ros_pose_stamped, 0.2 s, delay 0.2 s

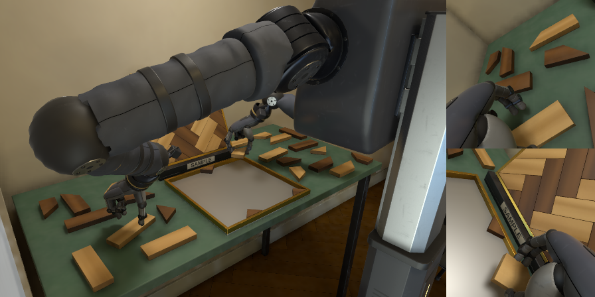R 493 -117 874, 0 0 -100, 86 50 0, 39, tips 15 19 124, 24 74 125, 6 74 125, -10 42 57, -22 42 51. L 421 351 847, 0 0 -100, -96 -29 0, 53, tips 15 -13 124, 24 -81 125, 6 -81 125, -10 -40 66, -22 -39 60. Base. Camera -254 657 1339, 67 -63 -39, -68 -73 1
right_pose: {position: {x: 0.4926, y: -0.1172, z: 0.8742}, orientation: {x: 0.498, y: 0.867, z: 0.001, w: 0.001}}
right_gripper: {position: 0.0393}
right_thumb: {thumb_x: 0.0154, thumb_y: 0.0193, thumb_z: 0.1243}
right_index: {index_x: 0.0238, index_y: 0.0737, index_z: 0.1251}
right_middle: {middle_x: 0.0065, middle_y: 0.0737, middle_z: 0.1253}
right_ring: {ring_x: -0.0103, ring_y: 0.0416, ring_z: 0.0568}
right_little: {little_x: -0.0217, little_y: 0.0416, little_z: 0.0514}
left_pose: {position: {x: 0.4205, y: 0.3514, z: 0.8472}, orientation: {x: -0.804, y: 0.595, z: -0.001, w: 0.000}}
left_gripper: {position: 0.0535}
left_thumb: {thumb_x: 0.0153, thumb_y: -0.0128, thumb_z: 0.1245}
left_index: {index_x: 0.0238, index_y: -0.0814, index_z: 0.1254}
left_middle: {middle_x: 0.0060, middle_y: -0.0810, middle_z: 0.1254}
left_ring: {ring_x: -0.0096, ring_y: -0.0402, ring_z: 0.0661}
left_little: {little_x: -0.0215, little_y: -0.0393, little_z: 0.0596}
base: {forward: 0.0000, left: 0.0000, turn_left: 0.000}

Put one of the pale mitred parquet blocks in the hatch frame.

right_pose: {position: {x: 0.5205, y: -0.0522, z: 0.8501}, orientation: {x: 0.423, y: 0.906, z: 0.001, w: -0.001}}
right_gripper: {position: 0.0246}
right_thumb: {thumb_x: 0.0163, thumb_y: 0.0328, thumb_z: 0.1219}
right_index: {index_x: 0.0236, index_y: 0.0673, index_z: 0.1240}
right_middle: {middle_x: 0.0063, middle_y: 0.0667, middle_z: 0.1234}
right_ring: {ring_x: -0.0105, ring_y: 0.0417, ring_z: 0.0567}
right_little: {little_x: -0.0213, little_y: 0.0416, little_z: 0.0512}
left_pose: {position: {x: 0.4203, y: 0.3514, z: 0.8473}, orientation: {x: -0.804, y: 0.595, z: -0.001, w: 0.000}}
left_gripper: {position: 0.0531}
left_thumb: {thumb_x: 0.0154, thumb_y: -0.0126, thumb_z: 0.1244}
left_index: {index_x: 0.0238, index_y: -0.0813, index_z: 0.1247}
left_ring: {ring_x: -0.0095, ring_y: -0.0402, ring_z: 0.0665}
left_little: {little_x: -0.0214, little_y: -0.0394, little_z: 0.0596}
base: {forward: 0.0001, left: 0.0000, turn_left: 0.000}
